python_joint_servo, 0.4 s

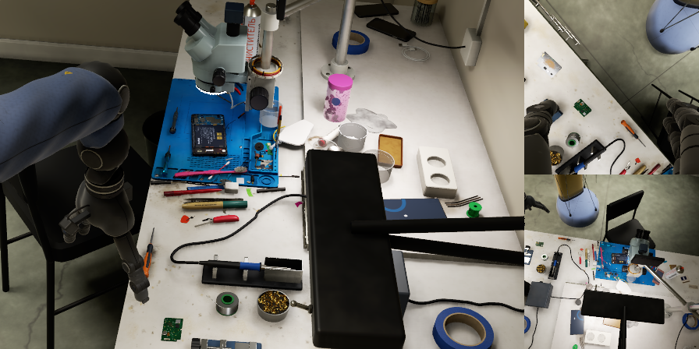R joints 15 99 -26 120 -73 5 25, 488 -627 946, 3 8 -100, -4 100 8, 152, tips 0 -92 177, 15 90 178, -15 90 178. Torso joints 724. Camera -10 -1419 1888, 58 53 -62, 72 -69 8
arm.servo_j([0.270, 1.720, -0.455, 2.092, -1.280, 0.087, 0.435])
arm.gripper.move(0.152)
arm.move_thumb(0.000, -0.092, 0.177)
arm.move_index(0.015, 0.090, 0.178)
arm.move_middle(-0.015, 0.090, 0.178)
torso.move(0.724)

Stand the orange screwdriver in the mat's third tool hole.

arm.servo_j([0.373, 1.686, -0.558, 2.078, -1.285, 0.079, 0.385])
torso.move(0.721)
